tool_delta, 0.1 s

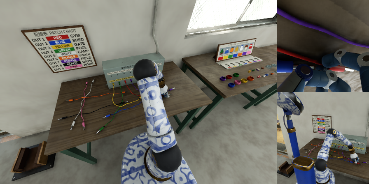R 229 703 572, 36 93 7, 92 -36 15, 15, tips 0 28 102, 9 2 132, -9 3 132. Base. Camera 705, 0 75 66, 100 0 0

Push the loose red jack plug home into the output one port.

R500500500500500500485t500500498i486496489m513496489 B500500500
